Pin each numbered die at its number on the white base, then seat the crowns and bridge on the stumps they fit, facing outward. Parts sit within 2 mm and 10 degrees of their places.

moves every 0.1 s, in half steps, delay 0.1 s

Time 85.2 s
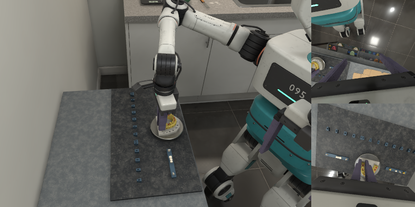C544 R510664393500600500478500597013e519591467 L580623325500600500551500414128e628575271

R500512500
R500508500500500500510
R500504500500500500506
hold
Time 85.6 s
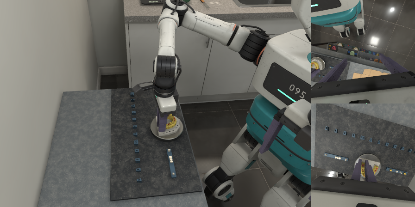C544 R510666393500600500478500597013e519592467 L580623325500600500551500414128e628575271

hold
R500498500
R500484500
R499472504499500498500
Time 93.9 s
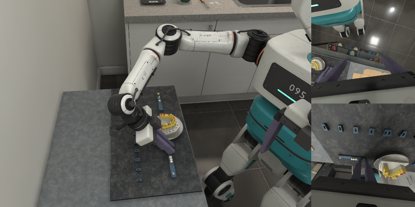C544 R519672374557582503494500600013e513603438 L580623325500600500551500414128e628575271

hold
hold
hold
hold
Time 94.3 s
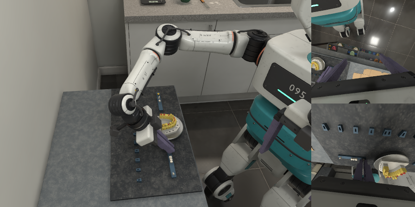C544 R519672375557582503495500600006e513603438 L580623325500600500551500414128e628575271

R500498500
R501486502499492502500
R499472504497482505500
R502464512495468510500e502470493
R504462522493452512500e505462494
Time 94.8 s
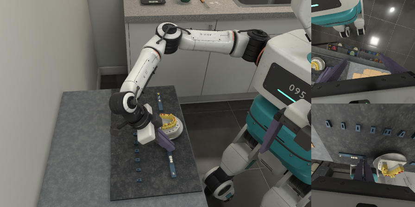C544 R519668375554584507485501599005e513599438 L580623325500600500551500414128e628575271

R506462534495442512500
R506464542497436511500
R506468548500434508500
R507474552504434505500e509462502
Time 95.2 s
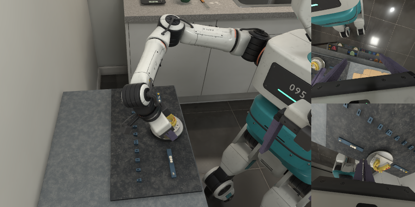C544 R520660383538589525443501582005e515592438 L580623325500600500551500414128e628575271

R506480555506434500500e513448496
R507486557510434497500e515450493
R506492555513436494500e515456489
R506498548514442492500e510474491
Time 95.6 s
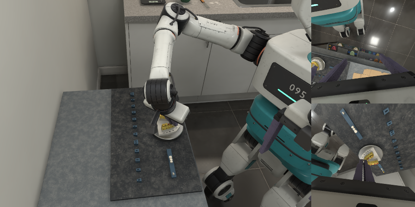C544 R522656397518586548408498538005e518581438 L580623325500600500551500414128e628575271

R505506536512456492500e503492491
R503512522509472495500
R500508508505488496500
hold
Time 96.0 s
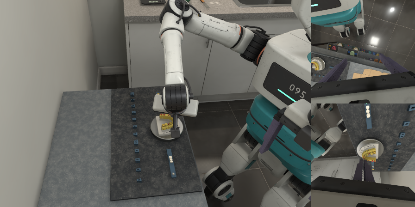C544 R522658402509582556401500515005e518581436 L580623325500600500551500414128e628575271

R500500500500500500500
hold
hold
R500504500
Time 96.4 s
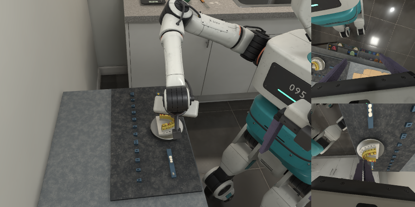C544 R522658402509582557401500515005e518581436 L580623325500600500551500414128e628575271

R500508500
R502510499
R500508500502500499500
R500508500
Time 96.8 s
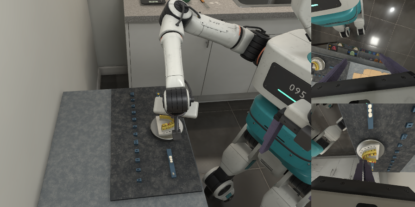C544 R523659402509582557401500515005e518582435 L580623325500600500551500414128e628575271

R500506500
R500504500
hold
hold
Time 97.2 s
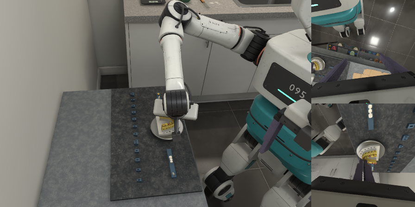C544 R523661402509581557401500515005e518582435 L580623325500600500551500414128e628575271

hold
R500502500
R500504500500500500510
R500502500500500500505
hold
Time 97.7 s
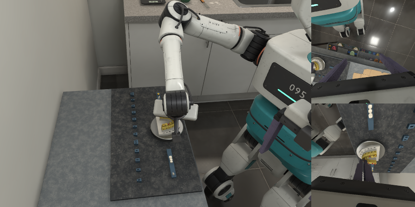C544 R523661402509581557401500515005e517583435 L580623325500600500551500414128e628575271

hold
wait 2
R500498500500500500504
R498486501
R497472509500502500500
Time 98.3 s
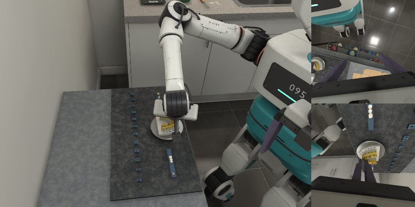C544 R522660402509581557401500515010e518582435 L580623325500600500551500414128e628575271

R487474539498504501500
R478484571498506501500
R472494594500508500500
R468498602502508499500
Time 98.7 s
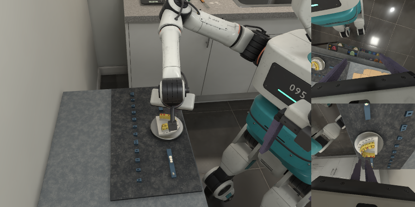C544 R519656413511582556402500519014e518581451 L580623325500600500551500414128e628575271

R467506600500506500500e516512593
R469514597500506500500e520514586
R470534588502508499500
R474552575502508501500
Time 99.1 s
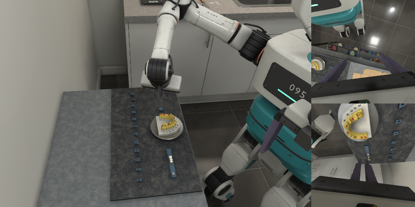C544 R512658435514582555403501524014e522585470 L580623325500600500551500414128e628575271

R485554546
R494544521501502502500
R498524507
hold
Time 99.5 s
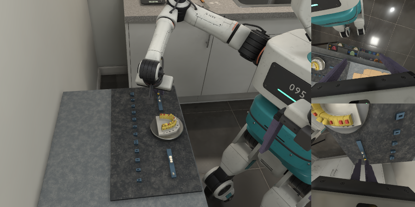C544 R509669444516582555404500528014e523590474 L580623325500600500551500414128e628575271

R499500498
hold
hold
hold
R501508498
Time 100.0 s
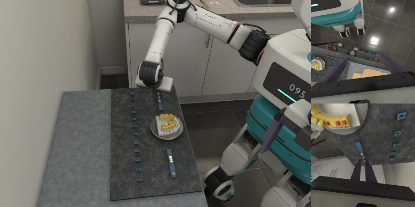C544 R509669444516582555404500528014e522590474 L580623325500600500551500414128e628575271

R501516498
R499516498499500498500
R500510500
R500506500
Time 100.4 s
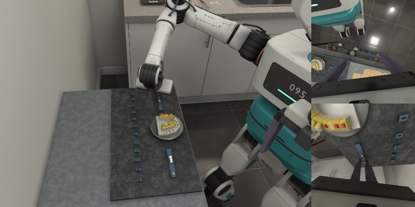C544 R509672443516582555404500528014e522591473 L580623325500600500551500414128e628575271

R500504500500500500486
hold
hold
hold
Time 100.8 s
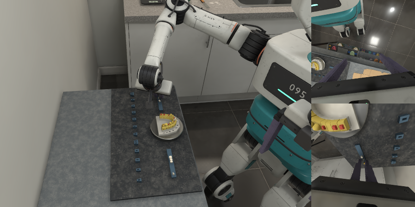C544 R509672443516582555404500528009e522592473 L580623325500600500551500414128e628575271

hold
hold
R500498500
R500486500500496500500
R501470496498492501500
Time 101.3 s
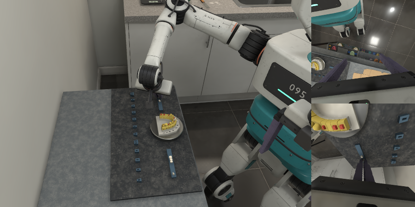C544 R509671443516582555404500526005e522591473 L580623325500600500551500414128e628575271

R506450479496482501500
R511438461496470501500e504464484
R519444438498464501500e496456457
R526456419499462498500
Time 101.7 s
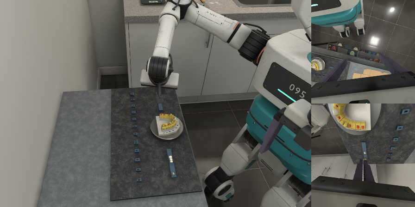C544 R512660435503584555400500506005e522584470 L580623325500600500551500414128e628575271

R527474408500460500500
R530490405500460500500
R530498405502460499500e491476402
R528502412502464499500e505462400
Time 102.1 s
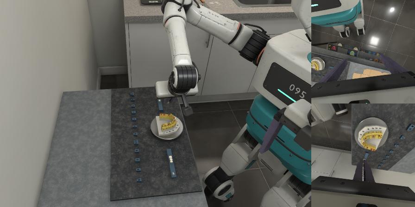C544 R518656414486583554403500475005e519578449 L580623325500600500551500414128e628575271

R520508435502474499500e510470422
R511514461500482500500
R505512482
R500504494500498500500
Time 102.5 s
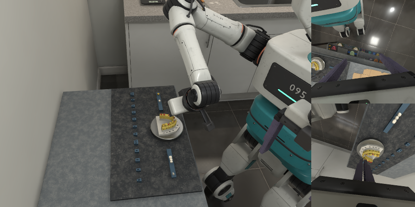C544 R521658404478582553408500461005e521575437 L580623325500600500551500414128e628575271

hold
hold
R501504502
R501508502502500499500
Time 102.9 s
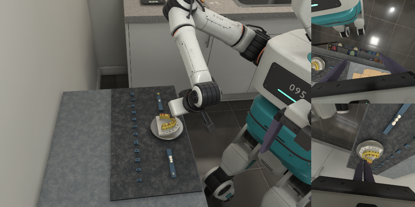C544 R521659404478582553408500461005e521575437 L580623325500600500551500414128e628575271

R500510500
R499508498
R500508500
R500506500
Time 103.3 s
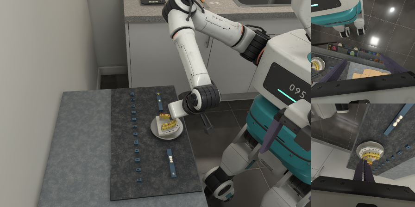C544 R521660404478582554408501461005e520576435 L580623325500600500551500414128e628575271

hold
hold
R500502500
R500504500500500500510
R500504500500500500505
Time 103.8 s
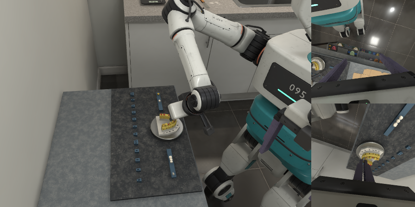C544 R521661404478582554408501461005e520576435 L580623325500600500551500414128e628575271

hold
hold
hold
hold
hold
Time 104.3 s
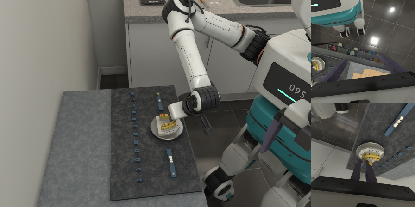C544 R521661404478582554408501461010e520576435 L580623325500600500551500414128e628575271

hold
R500498500
R501486502500502500500
R499476504498506499506
R496476520491524498500
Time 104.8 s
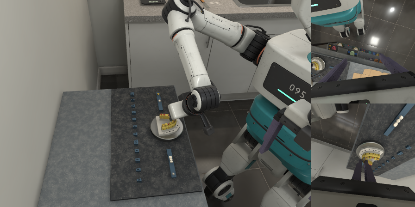C544 R521659404479582554407501462010e520575437 L580623325500600500551500414128e628575271

R489482541485544500500
R485492555483558499500
R482498560487564498500
R483500562491566497500e510518583
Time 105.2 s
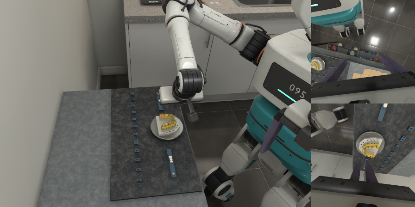C544 R518656415501588547400500503016e521578456 L580623325500600500551500414128e628575271

R482502560494566495500e514518573
R482506558500564494500e510524560
R484512557505564490500e506530548
R485522553510564491500e504528534
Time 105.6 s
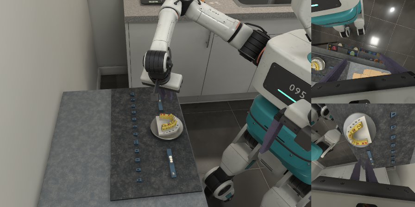C544 R515657427525588540411504546016e523583470 L580623325500600500551500414128e628575271

R483530547514564490500e500528521
R486538538517560488500e493528504
R490544528519554488500e489524491
R494540514516540491500e487522485
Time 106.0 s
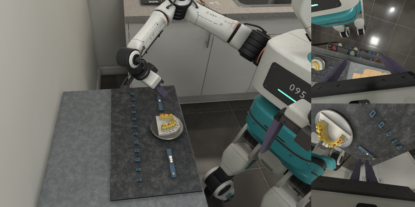C544 R511665437553580530447503585016e522589472 L580623325500600500551500414128e628575271

R497530505511524495500e489526491
R500516500506510498500
hold
hold
